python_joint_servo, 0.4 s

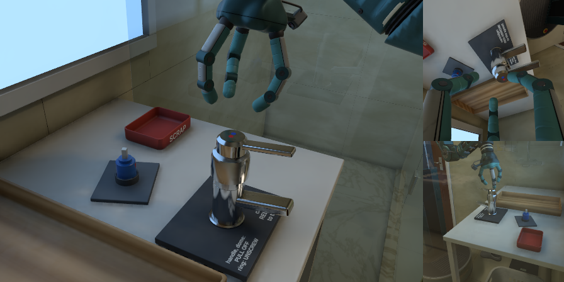R joints -1 30 90 -12 -92 -136, 570 30 212, -3 28 -96, -74 64 21, 61, tips 0 -39 152, 33 19 152, -33 19 152. Torso joints 813. Base. Camera 253 425 434, 58 -64 -51, -73 -69 4
arm.servo_j([-0.026, 0.523, 1.566, -0.214, -1.614, -2.379])
arm.gripper.move(0.061)
arm.move_thumb(0.000, -0.039, 0.152)
arm.move_index(0.033, 0.019, 0.152)
arm.move_middle(-0.033, 0.019, 0.152)
torso.move(0.813)
base.move(0.000, 0.000, 0.000)

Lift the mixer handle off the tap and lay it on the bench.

arm.servo_j([-0.140, 0.432, 1.742, -0.201, -1.538, -2.784])
arm.move_thumb(0.000, -0.040, 0.153)
arm.move_index(0.034, 0.019, 0.152)
arm.move_middle(-0.034, 0.020, 0.152)
